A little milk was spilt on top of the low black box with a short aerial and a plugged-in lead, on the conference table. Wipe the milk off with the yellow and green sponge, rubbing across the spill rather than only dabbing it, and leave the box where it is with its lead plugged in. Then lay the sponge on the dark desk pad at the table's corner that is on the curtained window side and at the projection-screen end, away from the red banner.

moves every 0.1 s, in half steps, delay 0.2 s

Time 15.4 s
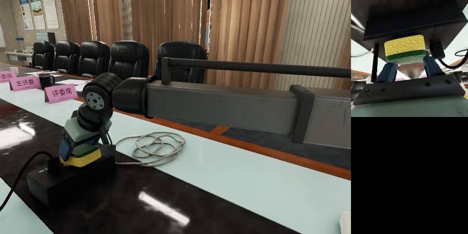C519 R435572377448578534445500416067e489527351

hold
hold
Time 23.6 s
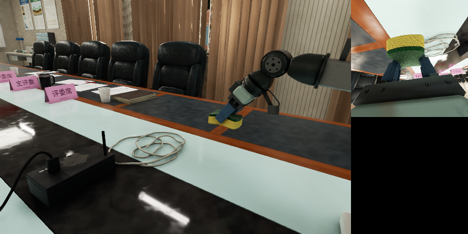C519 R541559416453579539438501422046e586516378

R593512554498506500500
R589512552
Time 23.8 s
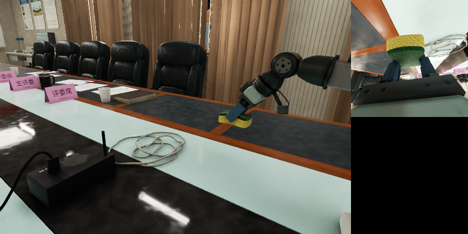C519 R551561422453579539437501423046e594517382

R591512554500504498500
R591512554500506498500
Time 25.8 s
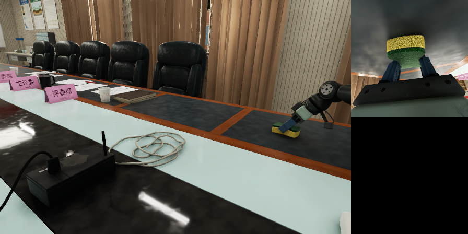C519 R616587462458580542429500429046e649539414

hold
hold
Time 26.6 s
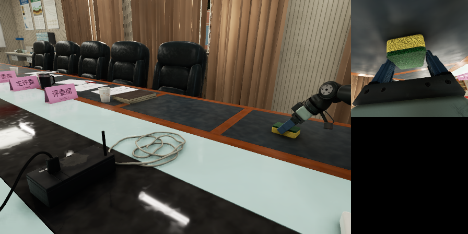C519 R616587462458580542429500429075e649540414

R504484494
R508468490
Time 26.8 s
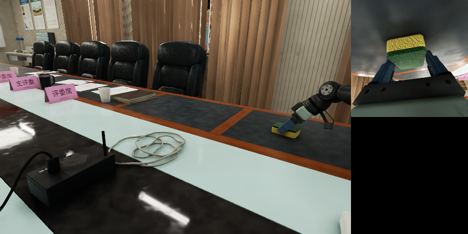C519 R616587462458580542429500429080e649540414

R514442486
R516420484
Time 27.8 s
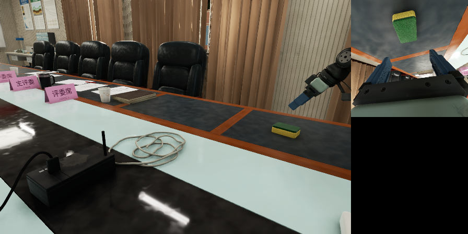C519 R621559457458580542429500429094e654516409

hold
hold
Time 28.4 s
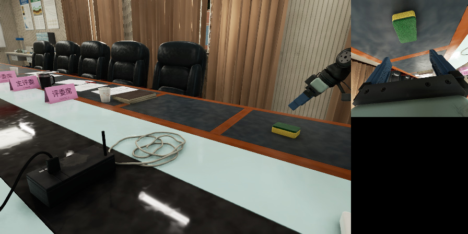C519 R621559457458580542429500429094e654516409

hold
hold
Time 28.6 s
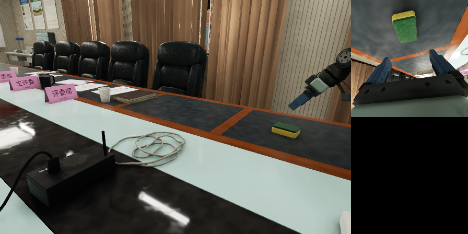C519 R621559457458580542429500429094e654516409

hold
hold
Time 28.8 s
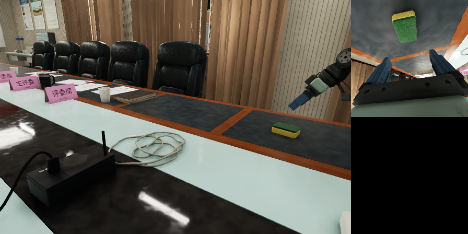C519 R621559457458580542429500429094e654516409

hold
hold
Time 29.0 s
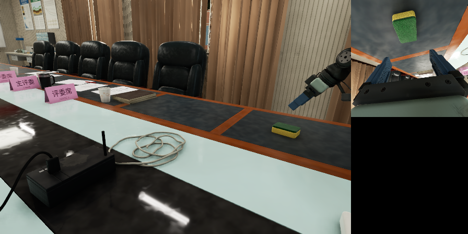C519 R621559457458580542429500429094e654516409

hold
hold
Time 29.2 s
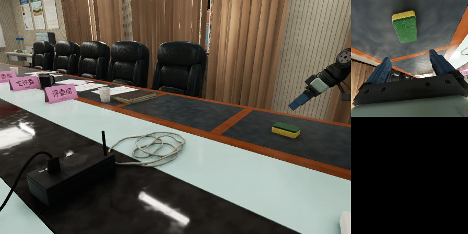C519 R621559457458580542429500429094e654516409

done
